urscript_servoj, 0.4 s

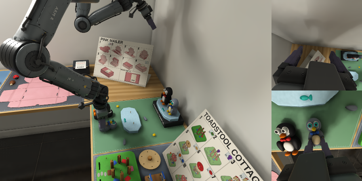R joints -39 38 -33 101 -5 -49 40, 60 -260 821, 0 0 -100, 21 -98 0, 31. L joints -17 0 0 139 4 -87 -4, 410 252 1180, 56 0 -83, 0 -100 0, 94. Torso joints 682. Base. Camera 107 -920 1514, 15 79 -59, 99 -15 5
servoj([-0.6720, 0.6645, -0.5791, 1.7572, -0.0926, -0.8535, 0.7049]) # right
rq_move(172) # right
servoj([-0.3049, -0.0049, 0.0014, 2.4214, 0.0679, -1.5205, -0.0712]) # left
rq_move(0) # left
set_torso([0.682])
set_base([0.000, 0.000, 0.0000])

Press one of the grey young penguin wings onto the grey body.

servoj([-0.6884, 0.6778, -0.5659, 1.7972, -0.1033, -0.8758, 0.7161]) # right
rq_move(173) # right
servoj([-0.3052, -0.0059, 0.0016, 2.4206, 0.0680, -1.5192, -0.0720]) # left
